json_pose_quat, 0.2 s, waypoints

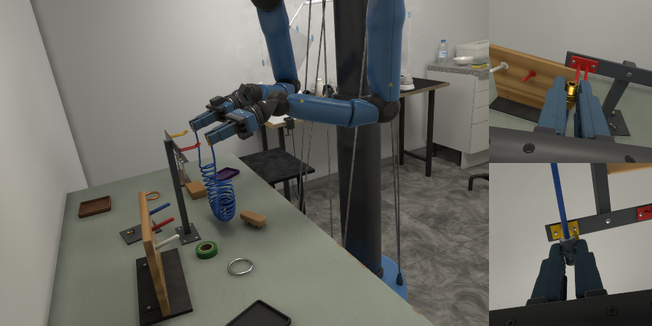R 489 -173 315, 97 -14 -19, 14 99 0, 15. L 546 -13 315, 95 -24 -20, -24 -97 0, 15. Base. Camera 1110 823 622, -58 -73 -36, -74 66 -13
{"right": {"position": [0.489, -0.173, 0.315], "rotation": [0.633, 0.055, 0.771, -0.044], "gripper": 0.015}, "left": {"position": [0.546, -0.013, 0.315], "rotation": [0.076, 0.770, -0.095, 0.627], "gripper": 0.015}, "base": [0.000, 0.000, 0.000]}

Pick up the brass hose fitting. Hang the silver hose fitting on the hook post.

{"right": {"position": [0.489, -0.166, 0.328], "rotation": [0.658, 0.039, 0.751, -0.034], "gripper": 0.000}, "left": {"position": [0.545, -0.020, 0.328], "rotation": [0.110, 0.744, -0.125, 0.648], "gripper": 0.001}}
